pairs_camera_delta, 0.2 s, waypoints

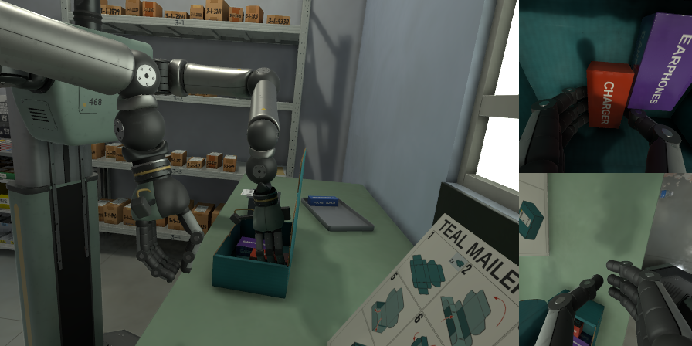R -136 152 530, 24 97 8, -97 24 -6, 5, tips 0 -12 145, 23 11 146, 0 10 146, -23 10 147. L 39 216 809, 15 97 19, 18 -21 96, 46, tips 0 33 144, 23 -31 147, 0 -31 147, -23 -31 147. Base. Camera 1218, 7 -97 -23

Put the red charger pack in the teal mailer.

R: position x=+0 y=+0 z=+0 grip=+1 thumb thumb_x=+0 thumb_y=+0 thumb_z=+0 index index_x=+0 index_y=+0 index_z=+0 middle middle_x=+0 middle_y=+0 middle_z=+0 ring ring_x=+0 ring_y=+0 ring_z=+0 | L: position x=+0 y=+0 z=+0 grip=+5 thumb thumb_x=+0 thumb_y=+2 thumb_z=+0 index index_x=+0 index_y=-3 index_z=+0 middle middle_x=+0 middle_y=-3 middle_z=+0 ring ring_x=+0 ring_y=-3 ring_z=+0 | base forward=+0 left=+0 turn_left=+0.0
